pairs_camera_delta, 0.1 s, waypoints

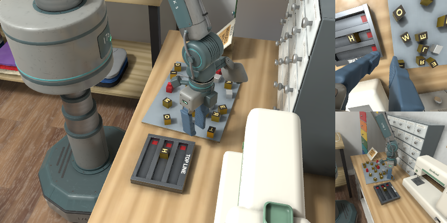R 88 36 1035, 2 72 69, 70 -50 50, 28. Camera 1581, -2 -71 -70

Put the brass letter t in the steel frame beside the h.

position x=+19 y=-7 z=+11 rotation rx=+0.0 ry=-7.4 rz=-7.6
